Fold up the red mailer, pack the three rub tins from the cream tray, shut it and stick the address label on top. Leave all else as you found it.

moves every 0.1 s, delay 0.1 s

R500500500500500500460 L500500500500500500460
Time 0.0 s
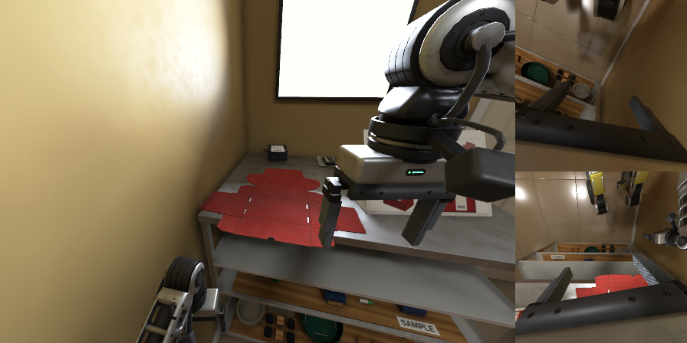C525 R539547294500600500400500498110e607505276 L463641309500600500400500498110e449611243

R502502505500511502460 L504484508508501500460
R505506513500527505460 L510459520519503499460
R508508518500538508475 L513446525525504499469
R509508519500542508500e515508487 L512450523523503499500
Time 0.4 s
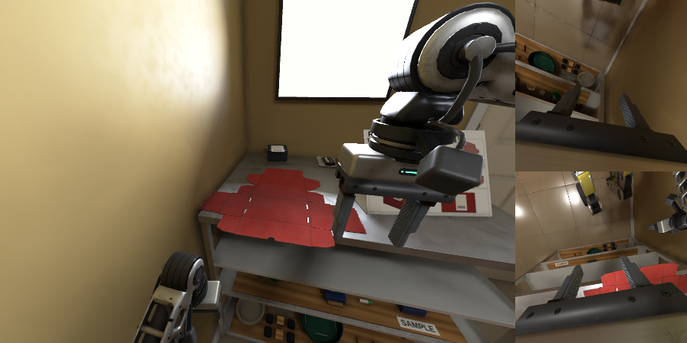C525 R540549298495600500403495523053e609507275 L466630314501598518400501501056e449611243

R509508520500542508500e513507487 L510456520521503499500
R509508520500542508500e512508488 L510457519520503499500
R509509520500542508500e511509490 L510457519520503499500
R509508521500542508500e509507491 L511456520519503499500
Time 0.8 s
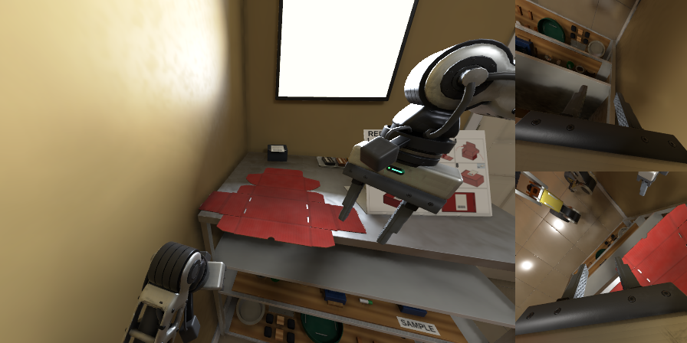C525 R544552306485599506436485575050e614510270 L471610323504588547400501505050e449610246

R509508521500542508500e508505491 L511457521519503499500
R510508521500542508500 L512457522520503498500
R510508520500541508500 L512458523520503498500
R510508521500541508500 L513459524519503498500
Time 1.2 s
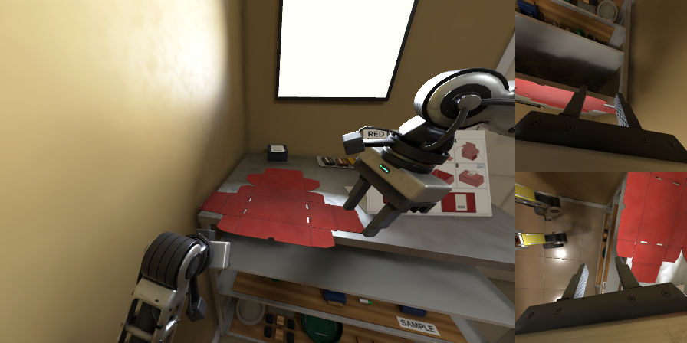C525 R549556316481596518500481598050e618514266 L476590333509569572401501511050e450608253

R511508521500542508500 L514460526519503498500
R512508521500542508500 L514461527519503498500
R512508520500542508500e500499499 L515463528519504497500
R511508520500542508500e499497500 L516465529519504497500
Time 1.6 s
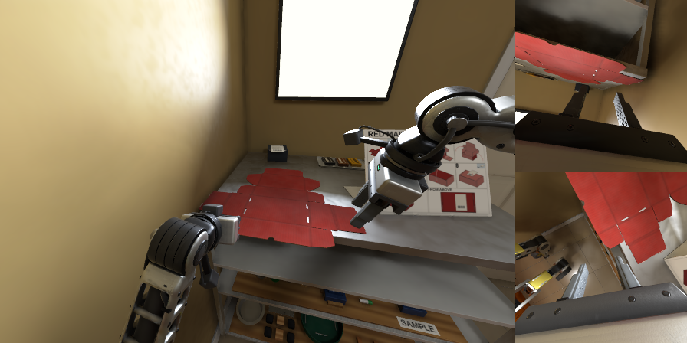C525 R553559324483595528552484584050e619515265 L481575343513549586401501515050e451606258

R511508520500542508500e497496503 L516465530518504497500
R512508520500542508500 L516465531518504496500
R512508520500542508500 L516465531518504496500
R512509519500542508500 L516467530518503497500
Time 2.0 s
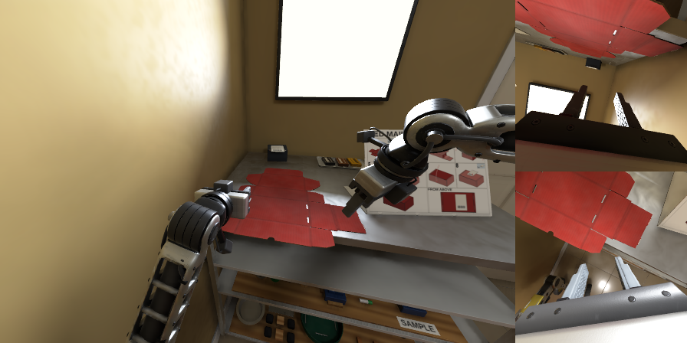C525 R558563333492593536592493538050e618514266 L488560356521524595402501521050e451603265

R509507514501532506500 L512475522513502498500
R504503506501515503500 L506489510506501499500
R501500501
hold
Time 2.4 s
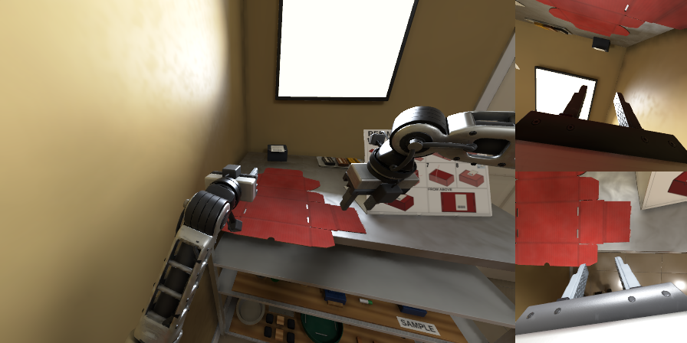C525 R561565338499593538600500502050e616514269 L493552363523509597403500523050e452600270

hold
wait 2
B500500496
B500500489
B500500482
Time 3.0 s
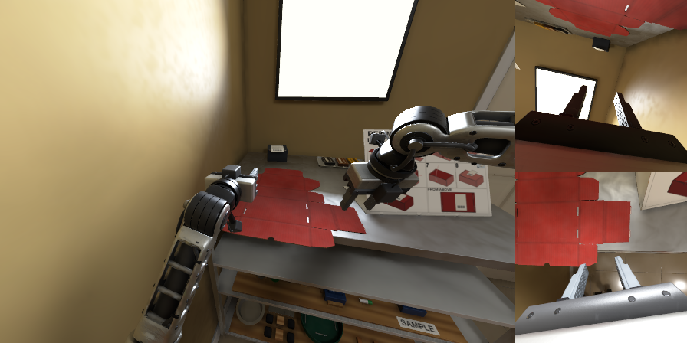C525 R561565337499593538600500502050e616514269 L492552363523509597403500523050e452600269

B500500475
R501500500 B500500468
L501499500500501500500 B500500461
R501500499 B500500455
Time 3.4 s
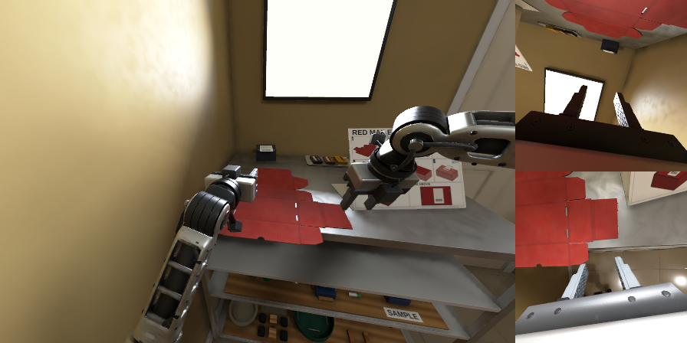C525 R561565337499593538600500502050e616514269 L492552363523509597403500523050e452600269

B500500449
B500500443
L501500500 B500500438
B500500433
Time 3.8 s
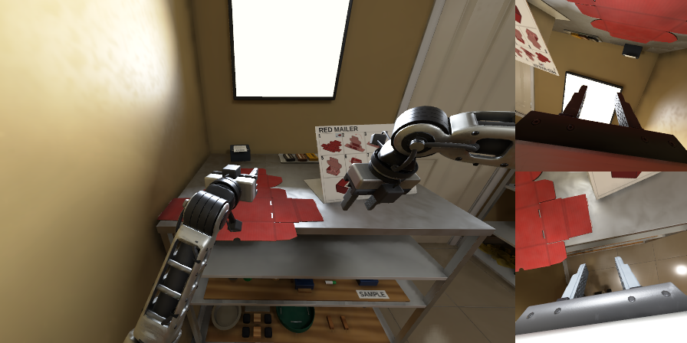C525 R561565337499593538600500502050e616514269 L493552363524509597403500524050e452600270

R501500500 B500500429
B500500425
B500500422
B500500419
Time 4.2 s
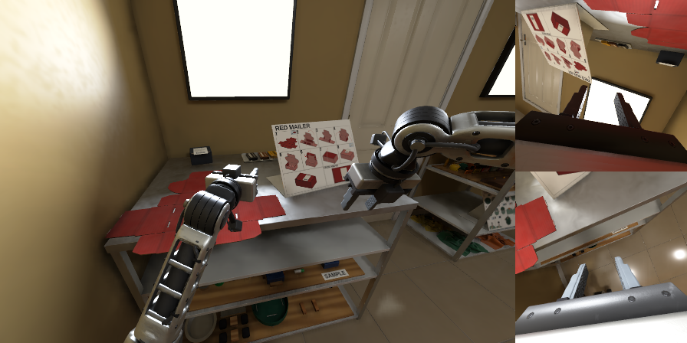C525 R562565337499593538600500502050e618514265 L493552363524509597403500524050e454600271

B500500416
L501500499 B500500415
B500500414
B500500414
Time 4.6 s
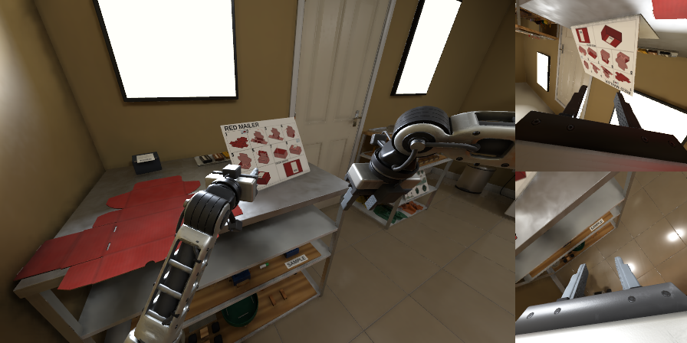C525 R562565337499593538600500502050e617514269 L493552363524509597403500524050e452600270

B500500414
B500500415
B500500417
B500500419
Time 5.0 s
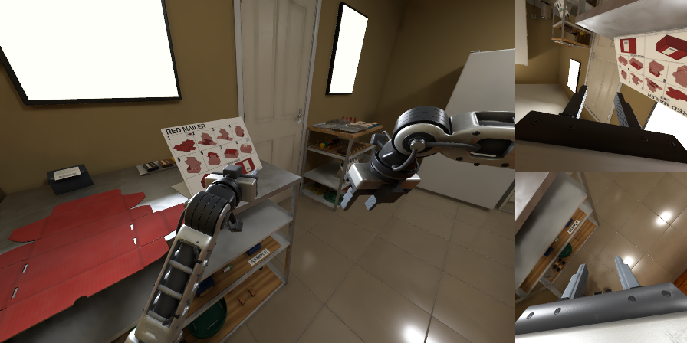C525 R562565337499593538600500502050e617514269 L493552363524509597403500524050e452600269

B500500422
B500500425
L499500500 B500500428
B500500432
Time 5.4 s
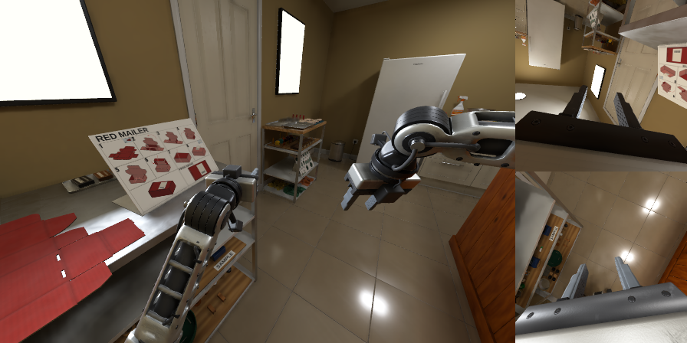C525 R562565337499593538600500502050e616514269 L493552363524509597403500524050e452600269

B500500438
B500500443
R499500500 B500500449
B500500455
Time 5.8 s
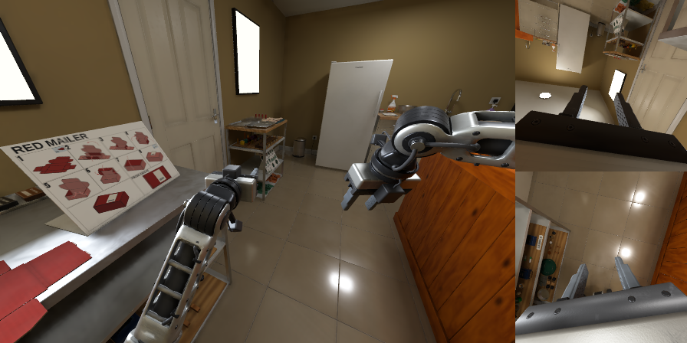C525 R562565337499593538600500502050e617514269 L493552363524509597403500524050e452600270

L499500500 B500500461
B500500468
B500500475
R499500501 B500500482
